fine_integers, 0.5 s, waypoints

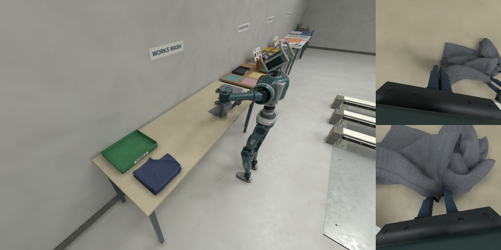R 417 -167 29, 49 28 -82, 49 -87 -1, 26. L 468 138 218, 46 -6 -89, -16 -99 -1, 4. Base. Camera -185 1534 1110, 48 -61 -62, -80 -61 -2
41684,-16699,2866,-27674,-7157,-8614,2607,46751,13781,21780,30155,-2458,7432,373,0,0,0

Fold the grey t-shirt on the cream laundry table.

41526,-16621,3614,-27684,-7141,-8591,2607,46754,13764,21789,30156,-2459,7429,562,1,10,1
